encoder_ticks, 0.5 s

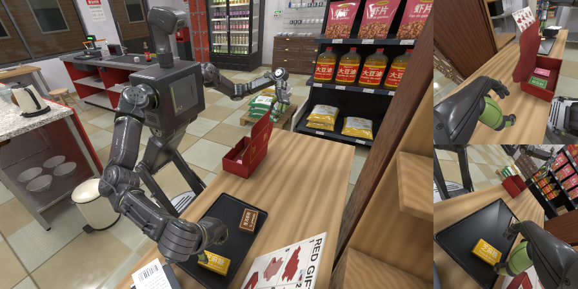R joints 49 48 -28 59 90 -103 -103, 492 -395 902, 11 2 -99, -20 98 0, 61, tips 14 9 125, 24 85 125, 7 84 125, -10 40 66, -21 39 60. L joints 10 52 17 98 94 -99 -20, 379 367 967, -26 -33 -91, -78 62 -1, 44, tips 15 -17 124, 23 -76 126, 6 -76 125, -10 -40 66, -22 -39 60. Torso joints 436. Base. Camera 722 -636 1477, -49 67 -56, 83 56 -7
2609,2595,1731,2720,3076,877,876,61,14,9,125,24,85,125,7,84,125,-10,40,66,-21,39,60,2163,2640,2238,3164,3114,927,1815,44,15,-17,124,23,-76,126,6,-76,125,-10,-40,66,-22,-39,60,436,0,0,2048

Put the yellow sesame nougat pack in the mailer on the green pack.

2556,2558,1723,2651,3046,948,797,61,15,9,125,24,85,125,7,84,125,-10,40,66,-21,39,60,2164,2640,2237,3163,3114,927,1815,45,15,-18,125,23,-76,126,6,-77,125,-10,-40,66,-21,-39,59,436,0,0,2048
